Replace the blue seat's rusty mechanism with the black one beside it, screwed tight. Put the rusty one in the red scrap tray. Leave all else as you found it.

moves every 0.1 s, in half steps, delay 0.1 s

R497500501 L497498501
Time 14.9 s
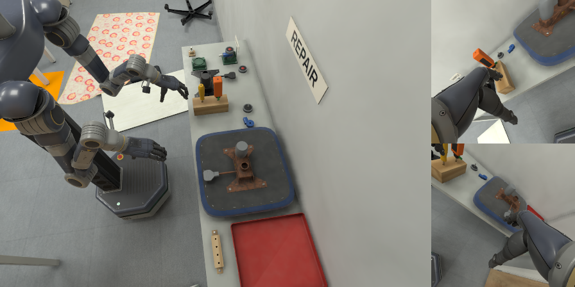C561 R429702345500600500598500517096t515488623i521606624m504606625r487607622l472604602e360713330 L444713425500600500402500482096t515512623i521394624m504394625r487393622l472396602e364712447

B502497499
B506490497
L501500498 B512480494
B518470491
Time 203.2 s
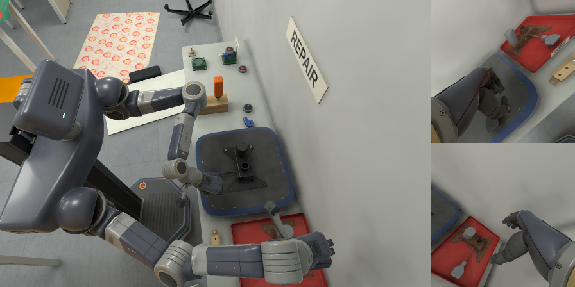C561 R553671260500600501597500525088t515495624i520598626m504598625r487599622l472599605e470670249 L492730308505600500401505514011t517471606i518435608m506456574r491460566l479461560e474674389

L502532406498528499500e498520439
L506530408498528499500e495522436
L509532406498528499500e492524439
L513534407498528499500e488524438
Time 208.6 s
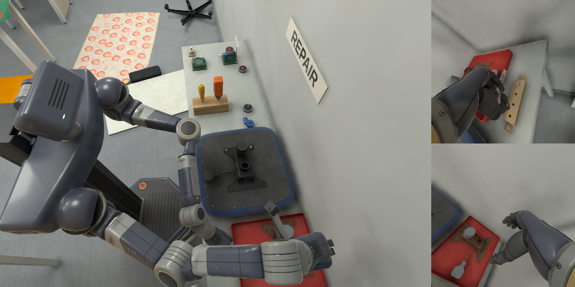C561 R553671260500600501597500525088t515495624i520598626m504598625r487599622l472599605e470670249 L498744267505600497420506560001t518466606i519444608m506456570r490459562l478460556e470684363

L517470591500482500500
L517480598502482501500
L517484598502480501500e511488577
L517486598500480500500e507490578
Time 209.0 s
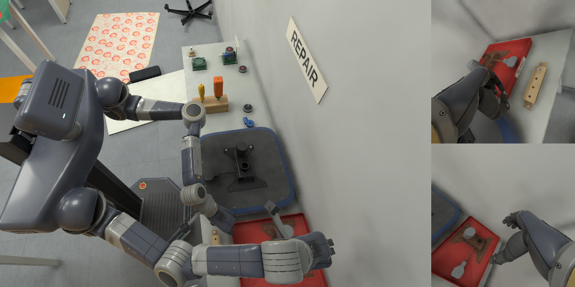C561 R553671260500600501597500525088t515495624i520598626m504598625r487599622l472599605e470670249 L503739287505600497412506548001t518466606i519444608m506456570r490459562l478460556e474680380

L517488598500480500500e502492574
L517486598501480503500e497492575
L517488598501480503500e494490573
L517492593500480500500e490490572
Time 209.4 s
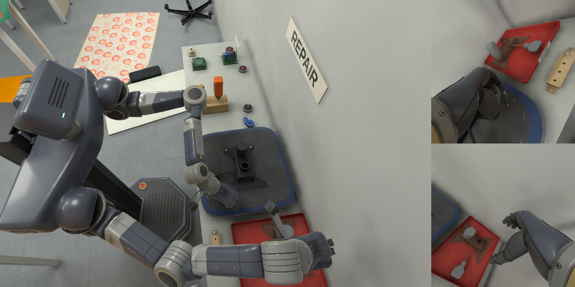C561 R553671260500600501597500525088t515495624i520598626m504598625r487599622l472599605e470670249 L507737309505600498406505533001t518466606i519444608m506456570r490459562l478460556e473678398

L515498586500482500500
L510508566502484501500
L506516542502486501500
L502516521
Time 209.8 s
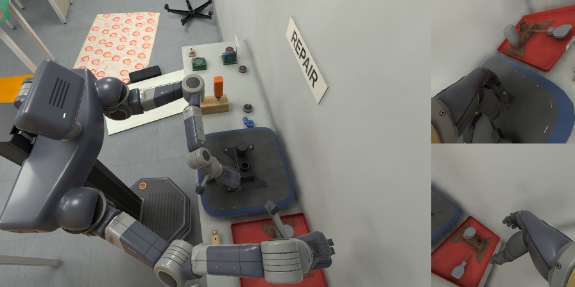C561 R553671261500600501597500525088t515495624i520598626m504598625r487599622l472599605e470670249 L510738324505600499402505521001t518466606i519444608m506456570r490459562l478460556e471679408

L501512509500496500500
L499508504
L497506501
hold
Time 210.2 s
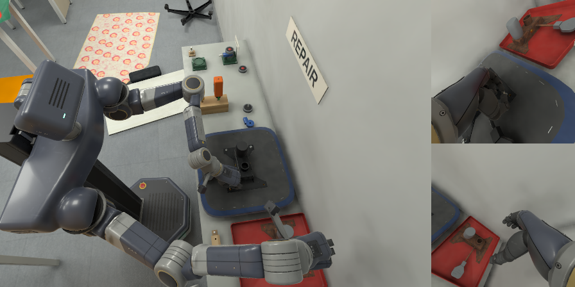C561 R553671260500600501597500525088t515495624i520598626m504598625r487599622l472599605e470670249 L510740325505600499402505519001t518466606i519444608m506456570r490459562l478460556e470680409

hold
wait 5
L497502501
L498508499501502498500
L498510499
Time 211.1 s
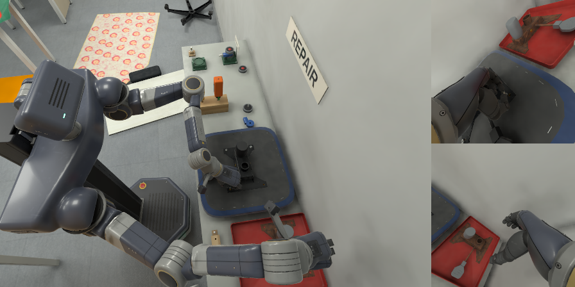C561 R553671260500600501597500525088t515495624i520598626m504598625r487599622l472599605e470670249 L510741325505600499402505520001t518466606i519444608m506456570r490459562l478460556e471681408

L498508499500500500500
L497506501
L499506504e500498500
L501504504
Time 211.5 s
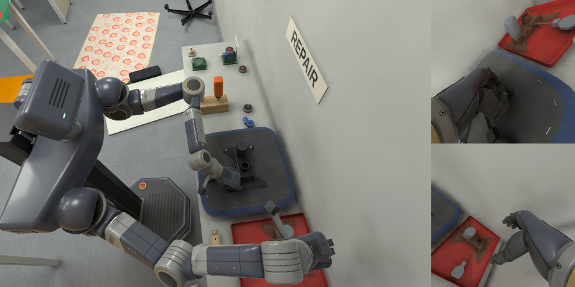C561 R553671260500600501597500525088t515495624i520598626m504598625r487599622l472599605e470670249 L510743324505600499402505520001t518466606i519444608m506456570r490459562l478460556e471681408

L503504503
L501504503
L499502502
L499504502
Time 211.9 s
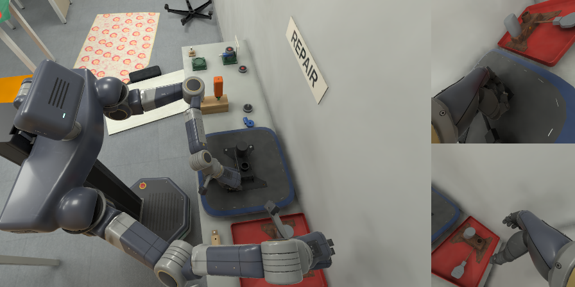C561 R553671260500600501597500525088t515495624i520598626m504598625r487599622l472599605e470670249 L511744325505600499402505520001t518466606i519444608m506456570r490459562l478460556e470682408

L497506501
L496508501
L496510501
hold
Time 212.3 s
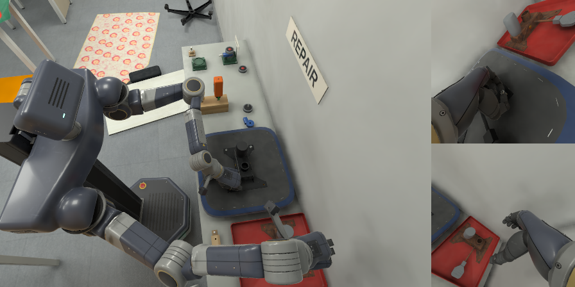C561 R553671260500600501597500525088t515495624i520598626m504598625r487599622l472599605e470670249 L510746325505600499402505520000t518465606i519445608m506456570r490459562l478460556e470683408

L499500502t500499500i500502500
Lt500498501i500502501m500500505r500501505l500501504
Lt500496501i500504500
Lt500500501i500501500
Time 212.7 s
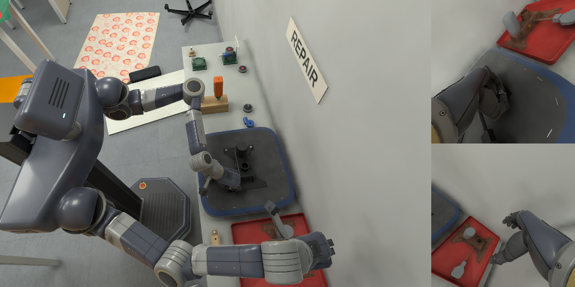C561 R553671260500600501597500525088t515495624i520598626m504598625r487599622l472599605e470670249 L511746325505600499402505520000t518464606i519446608m507457572r490460564l478461558e470683408

Lt500499499i500501498m500500499r500500499l501499500
Lm500500497l501499498
L497498501499500496500t500497499i500503499r500500497
L496498501501500492500m500500497l500500497
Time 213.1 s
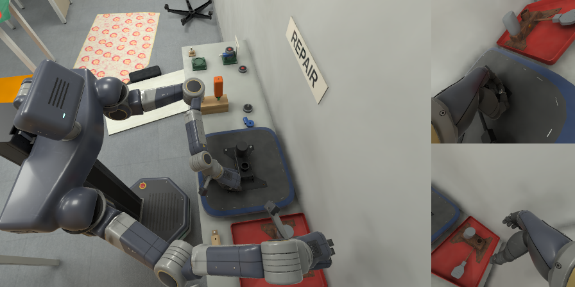C561 R553671260500600501597500525088t515495624i520598626m504598625r487599622l472599605e470670249 L511746325506600499402506520000t517463606i519446607m507456572r490460565l479461558e470683408

L496500501501500490500r500499498
L496500501501500492500r500499498
hold
L497500501501500498500
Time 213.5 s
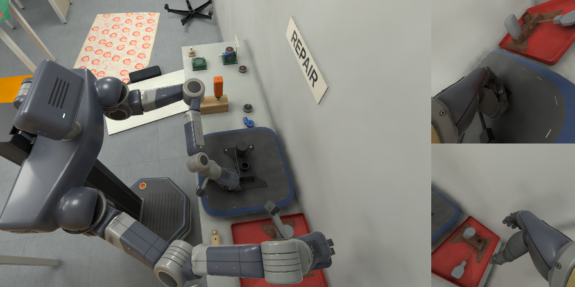C561 R553671260500600501597500525088t515495624i520598626m504598625r487599622l472599605e470670249 L510746325512599500403512520000t517463606i519447608m507456570r490459562l479461556e470684408

hold
hold
Lt500499499i500501499
Lt500501500i500501500
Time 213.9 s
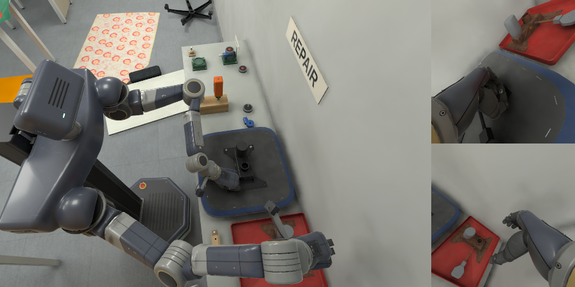C561 R553671260500600501597500525088t515495624i520598626m504598625r487599622l472599605e470670249 L510746325513599500403512520000t517463606i519447608m507456570r490459562l478461556e470684408

Lt500502500i500498500
Lt500503500i500497500
Lt500505502i499495500
Lt500508501i499490499m500500501r500500501l500500501
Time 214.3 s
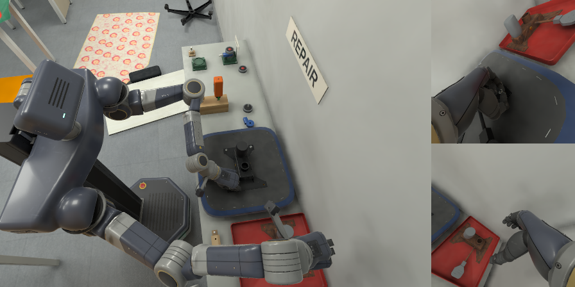C561 R553671260500600501597500525088t515495624i520598626m504598625r487599622l472599605e470670249 L510746325513599500403512520000t517465606i519445608m507456570r490459562l478461556e470684408

Lt500510500m500500502r500500502l500500502
Lt500511501
Lt500509501m500500503r500500502
Lr500500502l500500502
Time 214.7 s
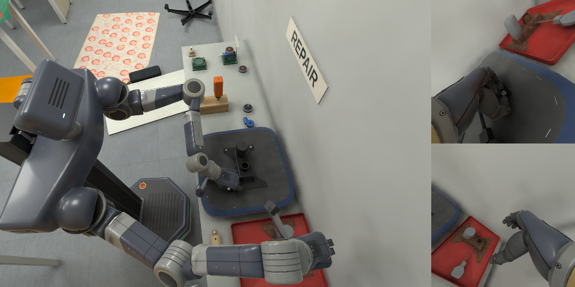C561 R553671260500600501597500525088t515495624i520598626m504598625r487599622l472599605e470670249 L510746325512599500403512520013t517474606i518436607m507457571r490459564l478461558e470684408

Lt501503500m500500502
Lr500500502l501500501
Lt501500500l501500501
Lt500499500
Lt500498500
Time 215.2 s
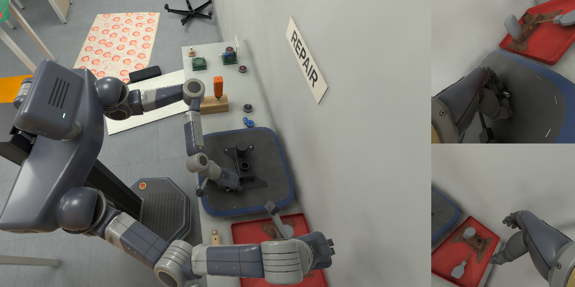C561 R553671260500600501597500525088t515495624i520598626m504598625r487599622l472599605e470670249 L510746325512599500403512520016t518477606i518435607m507457574r490459566l479461560e470684408

Lt500497500
hold
Lt500498500
Lt500498501
L499500502
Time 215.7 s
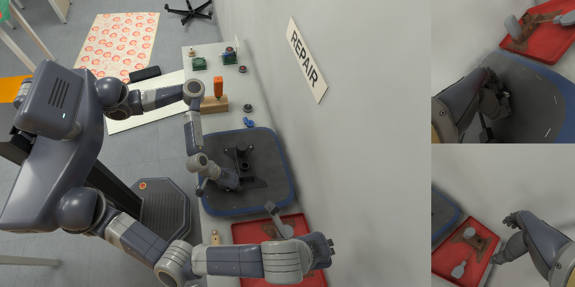C561 R553671260500600501597500525088t515495624i520598626m504598625r487599622l472599605e470670249 L510746325512599500403512520013t517474605i518435607m507457574r490459566l479461560e470684408

hold
hold
hold
L499486502t499501501
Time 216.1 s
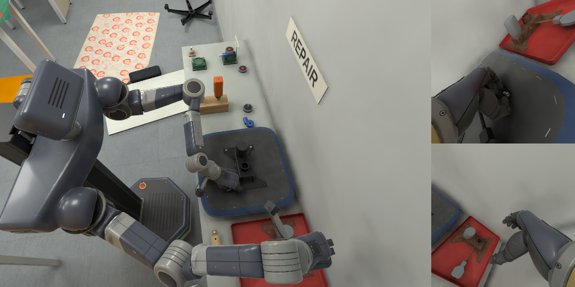C561 R553671260500600501597500525088t515495624i520598626m504598625r487599622l472599605e470670249 L510746325512599500403512520012t517473606i518435607m507457574r490459566l479461560e470684408

L499472502e501480503
L499466502t500499500
L497466501503502499500
L496460499508508494500
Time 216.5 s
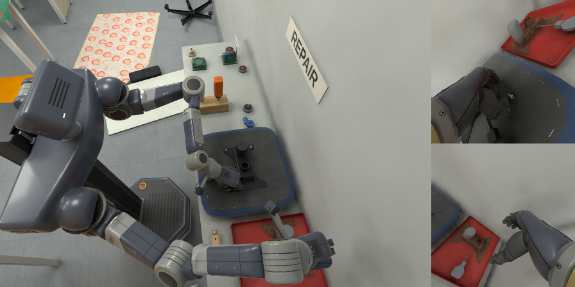C561 R553671260500600501597500525088t515495624i520598626m504598625r487599622l472599605e470670249 L511740325513599501403512521011t517472607i518435607m507457574r490459566l479461560e471679408

L497454497513514492500t500499500
L494458498518518489500e502458486
L494466498523520488500
L495476496523520486500
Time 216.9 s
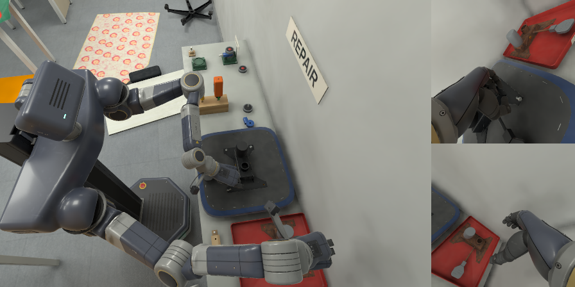C561 R553671260500600501597500525088t515495624i520598626m504598625r487599622l472599605e470670249 L510731324521597512408516535011t517472607i518435607m507457574r490459566l479461560e471671406

L495486496521520486500
L494492498523522486500
L494496498523522486500
L494496498521520486500
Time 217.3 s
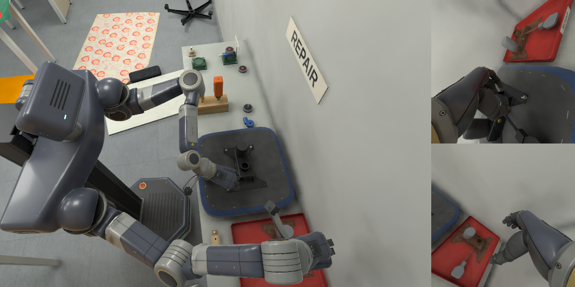C561 R553671260500600501597500525088t515495624i520598626m504598625r487599622l472599605e470670249 L510729324535591524417518553011t517472607i518435607m507457574r490459566l479461560e471667403

L494496498521520488500e501480484
L494496498523520486500
L494496498523522486500
L494498500523522486500
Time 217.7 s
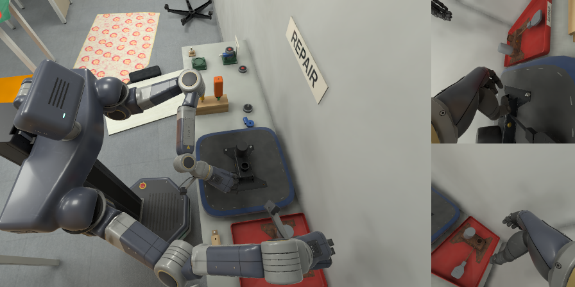C561 R553671260500600501597500525088t515495624i520598626m504598625r487599622l472599605e470670249 L510728324548581533428515568011t517472607i518435607m507457574r490459566l479461560e472662399

L496498501521520486500
L494504500521520488500
L494512500523520488500e500490485
L496522499521520486500e502498480
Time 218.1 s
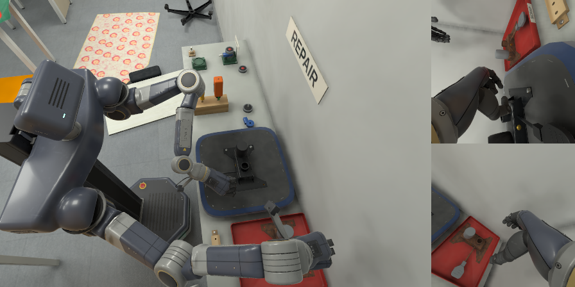C561 R553671260500600501597500525088t515495624i520598626m504598625r487599622l472599605e470670249 L510729323561570537441508581011t517472607i518435607m507457574r490459566l479461560e472660396

L496532499519520487500e504510482
L495538503515514492500e505520485
L495536503510510495500e505520491
L497526503e502514492
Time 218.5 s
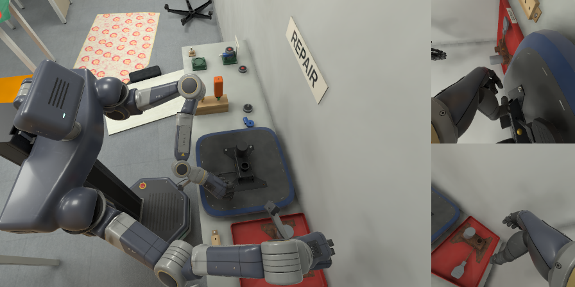C561 R553671260500600501597500525088t515495624i520598626m504598625r487599622l472599605e470670249 L510736323570561537452502588011t517472607i518435607m507457574r490459566l479461560e473663393

L499516502e502512494
L497508501500500500500
L497506501
hold
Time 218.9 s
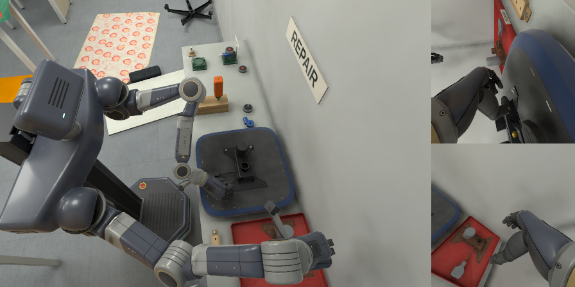C561 R553671260500600501597500525088t515495624i520598626m504598625r487599622l472599605e470670249 L510739323571560537452502588011t517472607i518435607m507457574r490459566l479461560e473665392

hold
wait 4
L497508501
L496518501
L496520501
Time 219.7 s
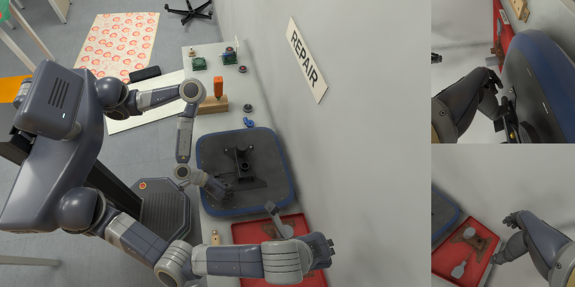C561 R553671260500600501597500525088t515495624i520598626m504598625r487599622l472599605e470670249 L509741323571560537452502588011t517472607i518435607m507457574r490459566l479461560e473666392

L497518501
L497514501
L497512501499500497500
hold
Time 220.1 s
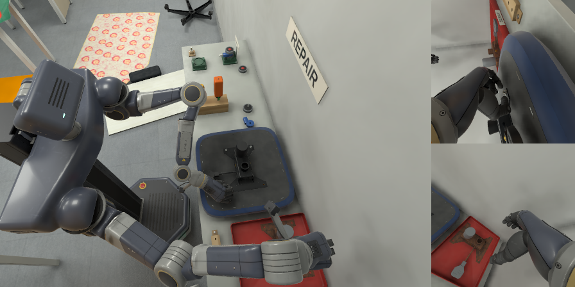C561 R553671260500600501597500525088t515495624i520598626m504598625r487599622l472599605e470670249 L509745323571560537452502588011t517472607i518435607m507457574r490459566l479461560e473670391

hold
hold
L499500502
L499502502
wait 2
Lt501496500i500504500
Lt501495500
Li500504500
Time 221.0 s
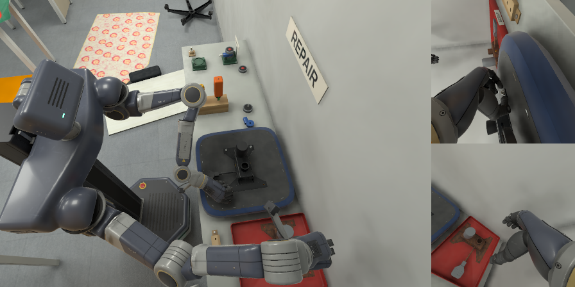C561 R553671260500600501597500525088t515495624i520598626m504598625r487599622l472599605e470670249 L509745323571560537452503588009t517471606i518437607m507457574r490459566l479461560e474670391

L499500502i501505500
Lt500499500
Lt500501499i500501499r500500499l500500499
Lm500500498r500500497l500500498
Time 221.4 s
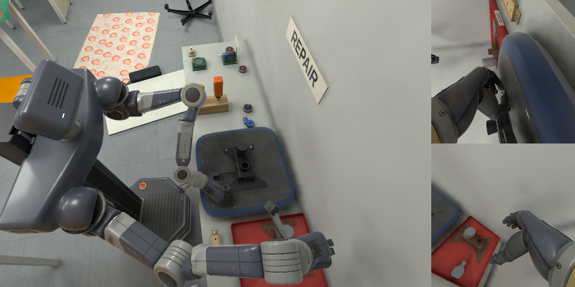C561 R553671260500600501597500525088t515495624i520598626m504598625r487599622l472599605e470670249 L509745323571560537452503588006t517469606i518440608m507457574r490459566l479461560e474670391

Lm500500497l500500497
Lt500498500i500502500r500500497
Lm500500498
hold
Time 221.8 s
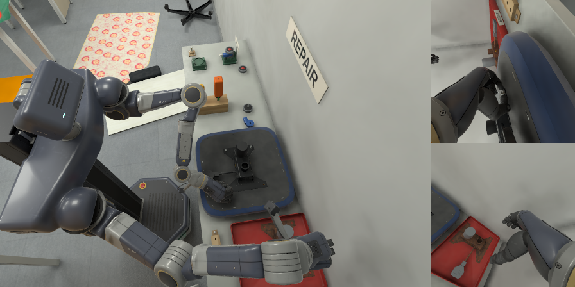C561 R553671260500600501597500525088t515495624i520598626m504598625r487599622l472599605e470670249 L509745323571560537452503588005t517468606i518439608m507457571r490459563l479461557e474670391

Lm500500499r500500499l500499499
L499498504
L499496504
hold
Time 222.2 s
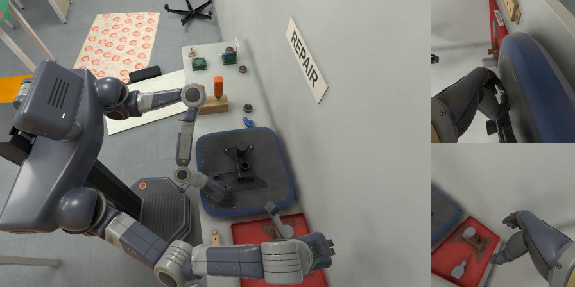C561 R553671260500600501597500525088t515495624i520598626m504598625r487599622l472599605e470670249 L509745323571560537452503588004t517467605i518440608m507457570r490459562l478460556e474670391

hold
hold
Lm500500499
hold
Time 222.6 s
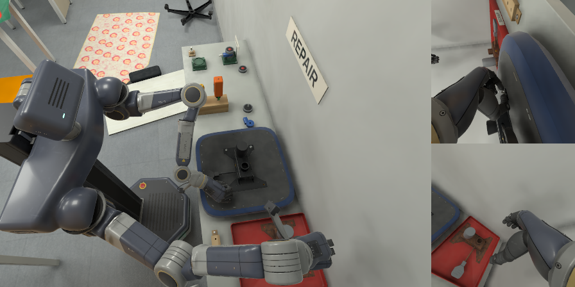C561 R553671260500600501597500525088t515495624i520598626m504598625r487599622l472599605e470670249 L509745323571560537452503588004t517467606i518440608m507456569r490459562l478460556e474670391

hold
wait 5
L499498504494500498500
L499498504491500495500
L497498501493500496500t500499500i500502499
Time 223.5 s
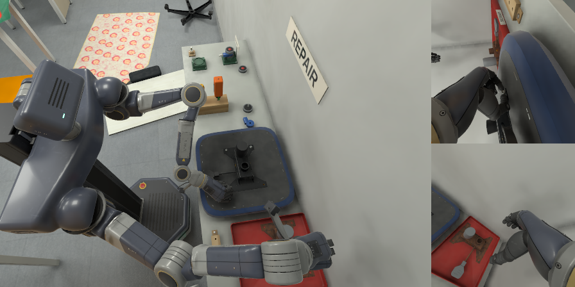C561 R553671260500600501597500525088t515495624i520598626m504598625r487599622l472599605e470670249 L509745323572560535452506588003t517467606i518441608m507457569r490459562l478460556e474671392

Le500500500
hold
Li500501500
hold
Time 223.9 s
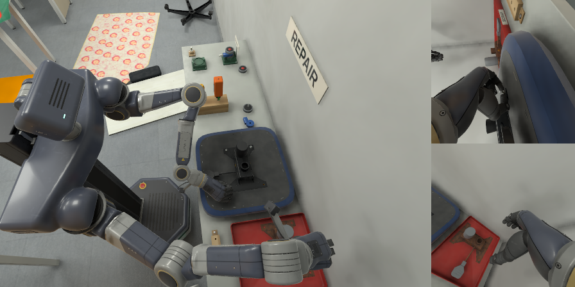C561 R553671260500600501597500525088t515495624i520598626m504598625r487599622l472599605e470670249 L509745323572560534452508587002t517466606i518442607m507457569r490459562l478460556e473671392

Li500501500
Lt500499500
Li500501500
hold
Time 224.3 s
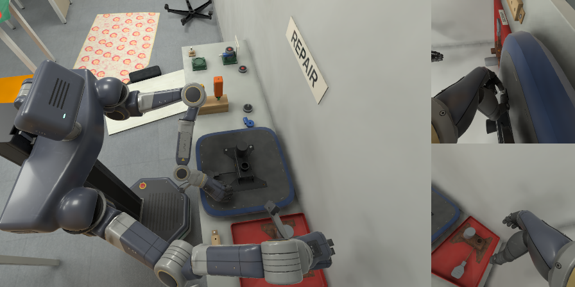C561 R553671260500600501597500525088t515495624i520598626m504598625r487599622l472599605e470670249 L509745323572560534452508587001t517466606i518443607m507457569r490459562l478460556e474671392

L497502501i500502500
hold
L499502502t501499500
Li500502499
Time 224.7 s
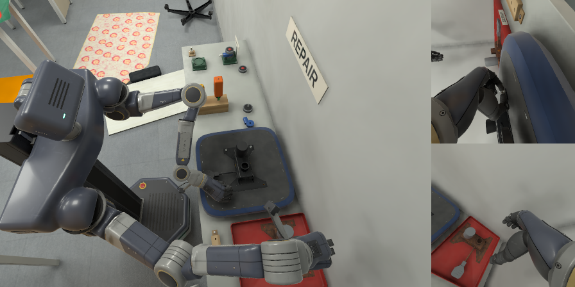C561 R553671260500600501597500525088t515495624i520598626m504598625r487599622l472599605e470670249 L509745323573560534452508587001t517465606i519443608m507457569r490459562l478460556e474671392

hold
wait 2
L499494502
L499488502
L499482502
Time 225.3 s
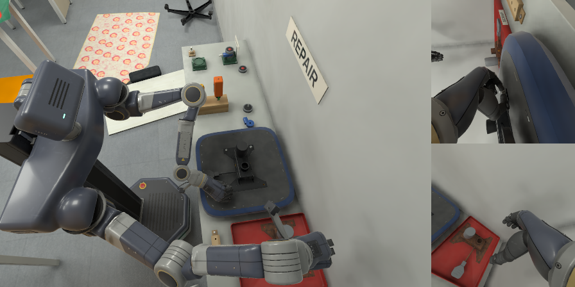C561 R553671260500600501597500525088t515495624i520598626m504598625r487599622l472599605e470670249 L510744323572560534452508587001t517466606i519444607m507457569r490459562l478460556e473670393

L497482503
L497482503e499484504
L497482501e499484497
hold
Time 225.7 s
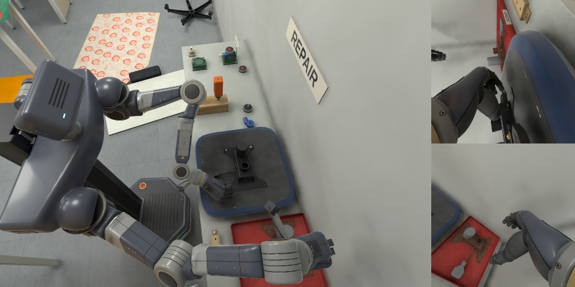C561 R553671260500600501597500525088t515495624i520598626m504598625r487599622l472599605e470670249 L509740323572560534452508587001t518466606i519444607m507457569r490459562l478460556e473667393

L497496501
hold
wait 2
L499488502
L499474502499500502500
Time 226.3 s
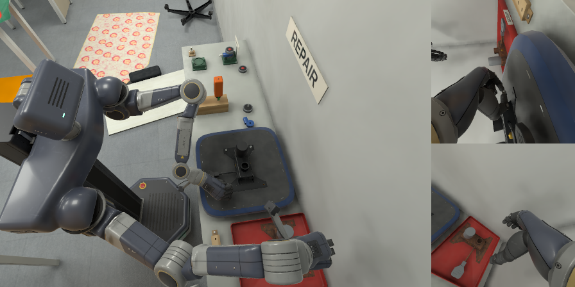C561 R553671260500600501597500525088t515495624i520598626m504598625r487599622l472599605e470670249 L509740323572560534452508587001t518466606i519444607m507457569r490459562l478460556e473666393

L499462502495502509500
L499456504493504517500
L501458504490504524500e483452541
L501464504488506530500
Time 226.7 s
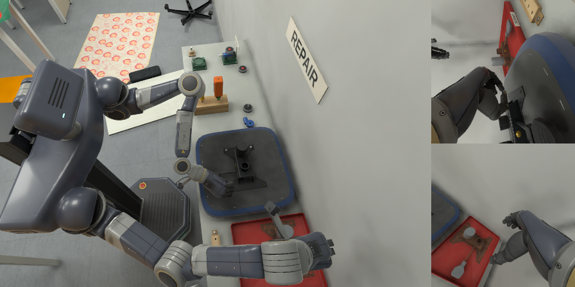C561 R553671260500600501597500525088t515495624i520598626m504598625r487599622l472599605e470670249 L510732323567567531453507588001t518466606i519444607m507457569r490459562l478460556e471658400

L501474504488506532500
L503484505488506532500
L505492506488506532500
L503496505487506534500
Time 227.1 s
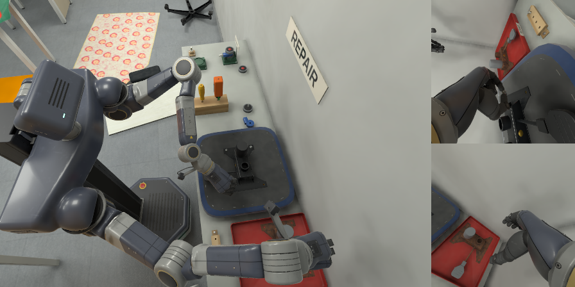C561 R553671260500600501597500525088t515495624i520598626m504598625r487599622l472599605e470670249 L510728323550584521456503590001t518466606i519444607m507457569r490459562l478460556e467652409

L503496503485508533500e489490522
L503498503486506531500
L503500505488506532500
L503500505488506532500
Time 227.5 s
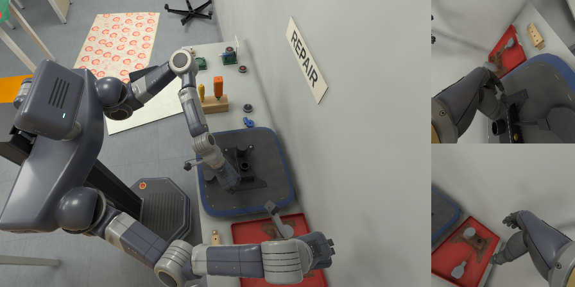C561 R553671260500600501597500525088t515495624i520598626m504598625r487599622l472599605e470670249 L510728323528595510460502591001t518466606i519444607m507457569r490459562l478460556e465653414

L505498506486506531500e505552523
L503500503485508533500
L501506503487508534500
L501514503488506532500
